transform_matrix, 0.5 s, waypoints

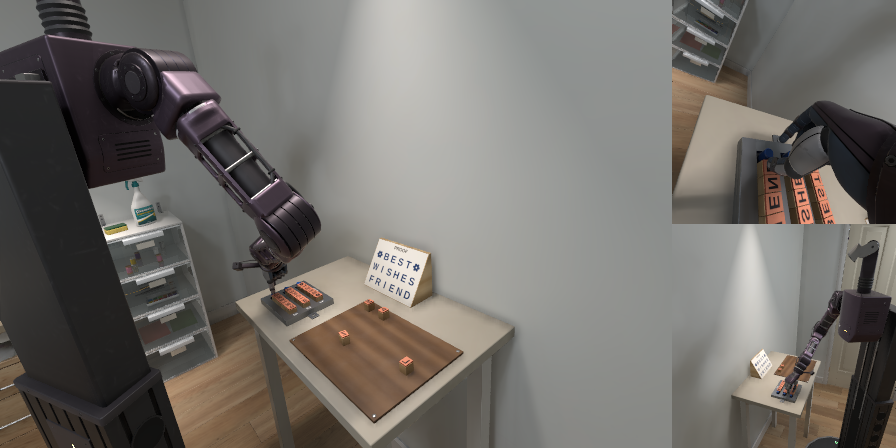R 340 -90 47, 9 10 -99, 86 49 13, 13, tips 13 21 105, 12 58 105, 6 36 62, -8 34 55, -18 33 50. Base. Camera -355 -658 491, 85 42 -30, 41 -91 -11
matrix: -0.497 0.864 0.087 0.340 0.867 0.488 0.101 -0.090 0.045 0.125 -0.991 0.047; gripper: 0.013; thumb: 0.013 0.021 0.105; index: 0.012 0.058 0.105; middle: 0.006 0.036 0.062; ring: -0.008 0.034 0.055; little: -0.018 0.033 0.050
base: 0.000 0.000 0.000

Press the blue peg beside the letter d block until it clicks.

matrix: -0.788 0.604 0.120 0.342 0.616 0.773 0.152 -0.093 -0.001 0.194 -0.981 0.051; gripper: 0.014; middle: 0.006 0.036 0.063
